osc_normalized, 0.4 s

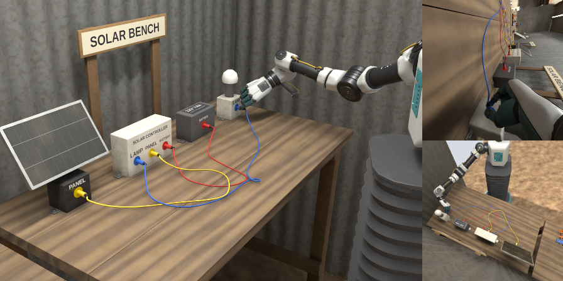R 600 -550 904, 69 -20 -70, 28 96 0, 0, tips 17 38 124, 17 59 125, 7 45 62, -10 43 56, -22 42 51. Base. Camera 316 1203 1539, 21 -89 -40, -97 -23 2

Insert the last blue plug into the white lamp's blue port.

[0.038, -0.015, 0.004, -0.003, -0.004, 0.059, 0.99, 0.005, 0.071, -0.041, 0.012, -0.074, -0.040, 0.000, 0.000, 0.000, 0.000, 0.000, 0.000, 0.000, 0.000, 0.000, 0.000, 0.000, 0.000]
